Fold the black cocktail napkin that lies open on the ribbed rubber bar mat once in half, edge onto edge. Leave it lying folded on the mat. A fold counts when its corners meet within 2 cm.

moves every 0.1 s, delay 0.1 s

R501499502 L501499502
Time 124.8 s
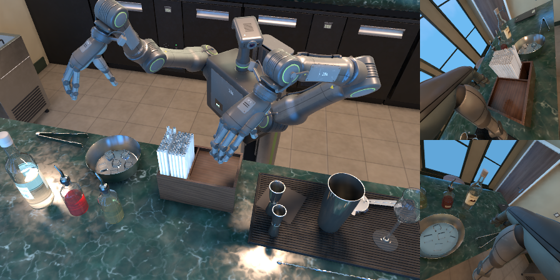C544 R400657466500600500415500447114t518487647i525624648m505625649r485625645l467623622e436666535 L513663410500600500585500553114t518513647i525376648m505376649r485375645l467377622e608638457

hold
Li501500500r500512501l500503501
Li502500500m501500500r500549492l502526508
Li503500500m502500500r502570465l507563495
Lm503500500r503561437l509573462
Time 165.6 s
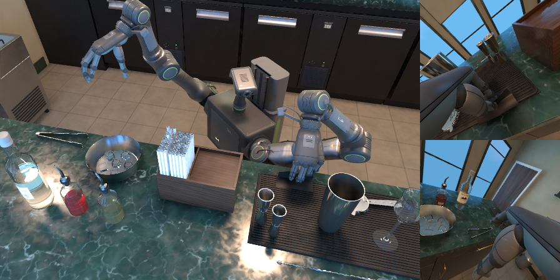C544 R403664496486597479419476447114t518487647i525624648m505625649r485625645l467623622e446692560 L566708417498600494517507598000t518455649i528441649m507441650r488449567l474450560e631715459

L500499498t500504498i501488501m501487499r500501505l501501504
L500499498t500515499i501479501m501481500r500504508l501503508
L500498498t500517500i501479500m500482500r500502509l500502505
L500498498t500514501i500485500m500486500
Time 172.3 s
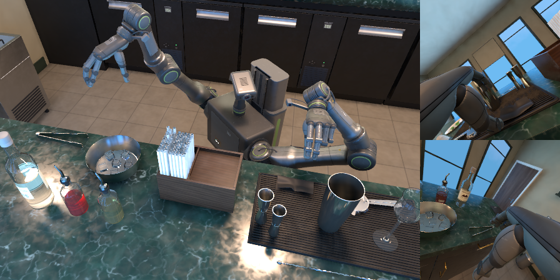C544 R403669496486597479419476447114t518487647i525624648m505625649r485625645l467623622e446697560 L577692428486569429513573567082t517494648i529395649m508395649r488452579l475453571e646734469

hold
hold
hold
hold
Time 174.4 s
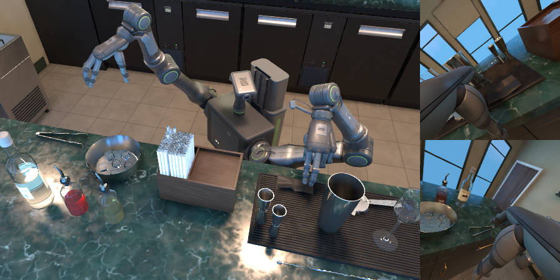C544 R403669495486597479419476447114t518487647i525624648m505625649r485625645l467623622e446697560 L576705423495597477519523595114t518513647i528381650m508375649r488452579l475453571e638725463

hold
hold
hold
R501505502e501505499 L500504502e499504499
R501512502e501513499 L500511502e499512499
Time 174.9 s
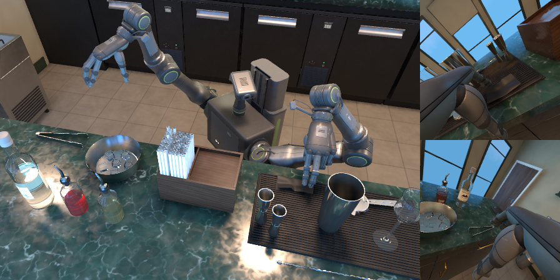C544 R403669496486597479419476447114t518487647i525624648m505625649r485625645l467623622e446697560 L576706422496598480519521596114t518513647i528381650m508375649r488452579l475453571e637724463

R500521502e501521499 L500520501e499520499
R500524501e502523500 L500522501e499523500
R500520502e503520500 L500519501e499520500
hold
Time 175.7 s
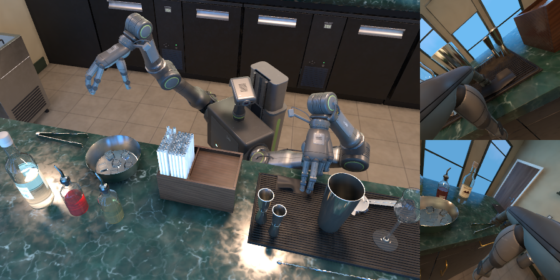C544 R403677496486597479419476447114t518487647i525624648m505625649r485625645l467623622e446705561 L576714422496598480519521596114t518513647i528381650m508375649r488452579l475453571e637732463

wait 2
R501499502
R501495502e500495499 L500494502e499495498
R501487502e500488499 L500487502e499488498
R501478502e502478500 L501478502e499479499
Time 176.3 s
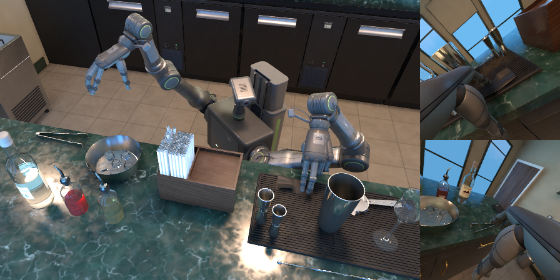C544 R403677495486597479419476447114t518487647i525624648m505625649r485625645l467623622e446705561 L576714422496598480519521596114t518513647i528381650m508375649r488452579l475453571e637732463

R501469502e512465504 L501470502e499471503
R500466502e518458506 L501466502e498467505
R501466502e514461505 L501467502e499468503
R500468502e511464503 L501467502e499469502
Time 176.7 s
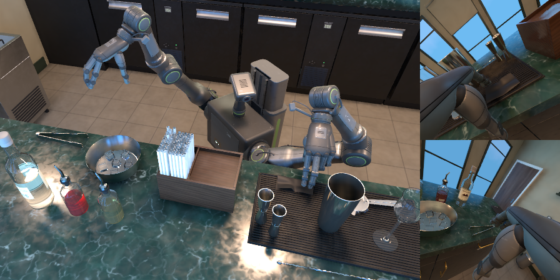C544 R403670495486597479419476447114t518487647i525624648m505625649r485625645l467623622e449696562 L576706422496598480519521596114t518513647i528381650m508375649r488452579l475453571e637724465

R500470502e504469501 L500470501500500500500e499471499
R500472501e501472499 L499471501e499472498
R500471502e500473499 L500471501e499472498
R500472502e496475498 L500472502e500473497
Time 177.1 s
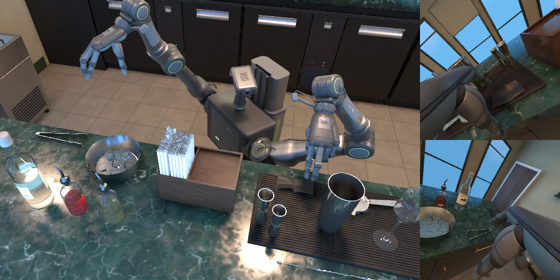C544 R403660496486597479419476447114t518487647i525624648m505625649r485625645l467623622e452685563 L576696422496598480519520596114t518513647i528381650m508375649r488452579l475453571e637714466

R500472502e498474498 L501471502e500473497
R501474502e492478496 L500473502e500475495
R501478502e482487492 L500477501e500479489
R501485502e483494492 L500485501e500487490
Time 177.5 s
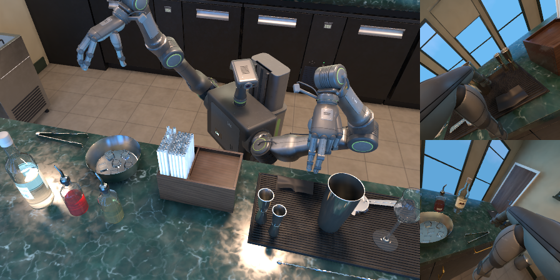C544 R403651496486597479419476447114t518487647i525624648m505625649r485625645l467623622e451677562 L576688423496598480519520596114t518513647i528381650m508375649r488452579l475453571e637706465

hold
hold
L501498502
hold
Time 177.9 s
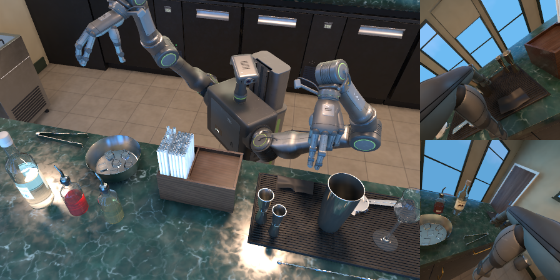C544 R403648495486597479419476447114t518487647i525624648m505625649r485625645l467623622e446676560 L576684422496598480519520596114t518513647i528381650m508375649r488452579l475453571e637702463

hold
hold
hold
hold
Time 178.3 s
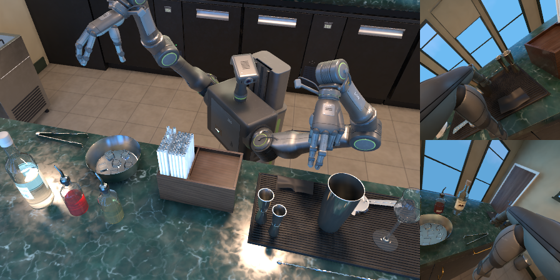C544 R403648495486597479419476447114t518487647i525624648m505625649r485625645l467623622e446675560 L576684422496598480519520596114t518513647i528381650m508375649r488452579l475453571e637702463

hold
hold
hold
hold
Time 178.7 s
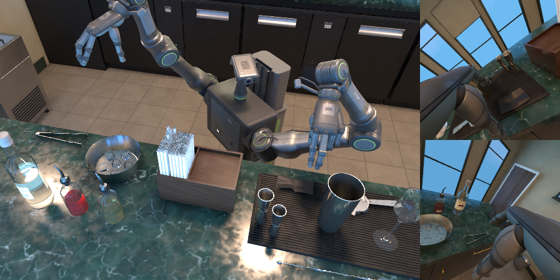C544 R403648495486597479419476447114t518487647i525624648m505625649r485625645l467623622e446675560 L576684422496598480519520596114t518513647i528381650m508375649r488452579l475453571e637702463

hold
hold
hold
hold
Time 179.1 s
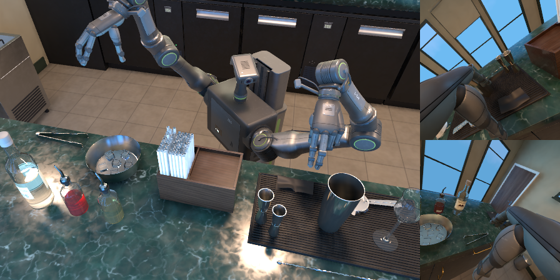C544 R403648495486597479419476447114t518487647i525624648m505625649r485625645l467623622e446675560 L576684422496598480519520596114t518513647i528381650m508375649r488452579l475453571e637702463

done
